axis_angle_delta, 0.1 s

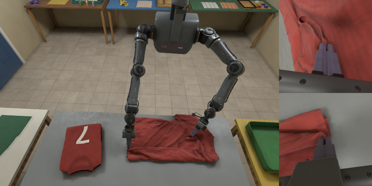R 792 -263 812, 67 5 -74, 7 -100 0, 3. L 638 210 812, 55 -49 -67, -55 39 -74, 3. Base. Camera 1213 -123 1937, -64 -9 -76, -13 99 0

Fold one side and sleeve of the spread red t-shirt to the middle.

right position: 0.0 0.0 0.0; gripper: 2.8
left position: 0.0 0.0 0.0; rotation: 0.71 0.70 -0.09 0.1; gripper: 2.4
base: 0.0 0.0 0.0
